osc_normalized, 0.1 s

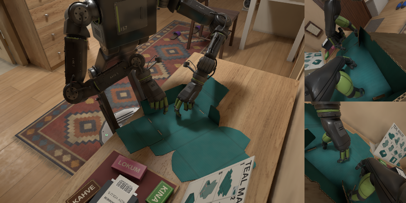R 405 -67 62, 1 1 -100, 99 12 1, 46, tips 12 6 123, 15 89 124, 6 44 74, -10 40 67, -21 39 60. L 452 55 17, 9 0 -100, -4 100 0, 70, tips 15 -5 124, 24 -90 125, 6 -90 125, -10 -40 66, -21 -39 60. Base. Camera 1005 -491 752, -62 41 -67, 57 82 -3

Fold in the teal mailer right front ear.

[0.000, 0.003, 0.003, 0.001, 0.001, -0.013, 0.04, 0.000, 0.000, 0.000, 0.000, 0.000, 0.000, 0.000, 0.000, 0.000, 0.000, 0.000, 0.000, 0.000, 0.000, 0.000, 0.000, 0.000, 0.000, 0.000, 0.000, 0.000, -0.59, 0.000, 0.000, 0.000, 0.000, 0.000, 0.000, 0.000, 0.000, 0.000, 0.000, 0.000, 0.000, 0.000, 0.000, 0.000, 0.000, 0.000, 0.000]
